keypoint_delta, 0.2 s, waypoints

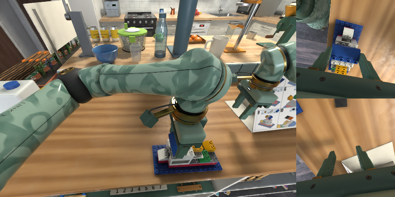R 360 344 309, -1 100 0, 10 0 100, 48. L 80 311 164, 0 100 0, -6 0 100, 62. Base. Head 10 42. Camera 435, 0 67 74, 100 0 0

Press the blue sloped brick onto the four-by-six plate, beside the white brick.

R500500500 L500515500501499491500499511 B500500500
